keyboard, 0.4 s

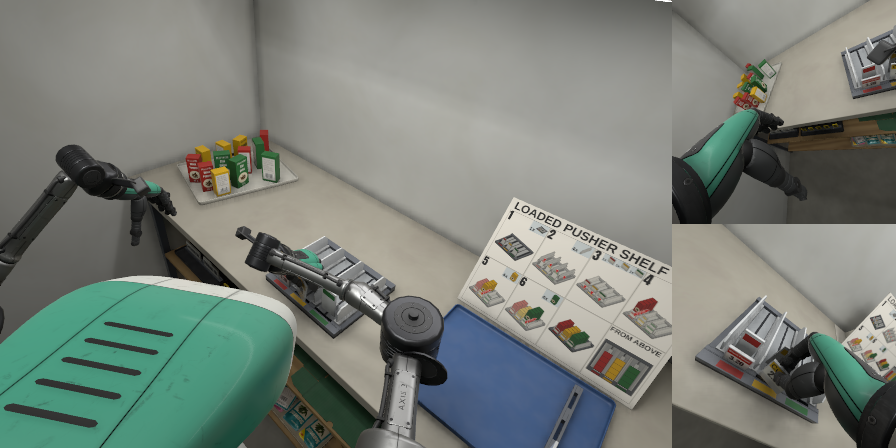R -43 701 686, 5 100 8, 70 -9 71, 0, tips 19 42 122, 20 57 127, 7 52 125, -11 43 56, -22 42 51. L -372 544 690, 0 100 0, -32 0 -95, 96, tips 15 12 123, 21 -106 124, 4 -106 125, -13 -107 122, -28 -104 102. Base. Camera 772, 4 60 80, 100 -6 0

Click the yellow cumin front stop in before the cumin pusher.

R> a11 r9 s7 k4 l4 thumb -2 -7 4 index 2 6 4 middle 0 4 2
